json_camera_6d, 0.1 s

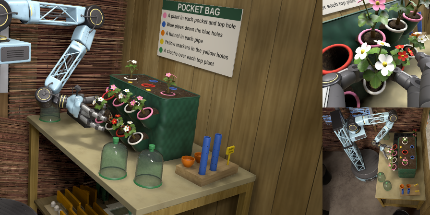R -262 12 1800, 97 21 13, -3 62 -78, 7, tips 0 -18 157, 30 95 177, 0 12 160, -30 94 176. Camera 682, 11 -96 -27
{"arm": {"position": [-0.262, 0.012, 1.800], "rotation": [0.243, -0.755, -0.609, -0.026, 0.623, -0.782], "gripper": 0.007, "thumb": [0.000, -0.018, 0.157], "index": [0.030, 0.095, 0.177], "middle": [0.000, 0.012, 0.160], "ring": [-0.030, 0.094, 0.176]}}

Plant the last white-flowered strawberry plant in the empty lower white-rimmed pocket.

{"arm": {"position": [-0.258, 0.018, 1.806], "rotation": [0.215, -0.761, -0.612, -0.024, 0.623, -0.782], "gripper": 0.000, "thumb": [0.000, -0.014, 0.156], "index": [0.030, 0.095, 0.177], "middle": [0.000, 0.008, 0.157], "ring": [-0.030, 0.094, 0.176]}}
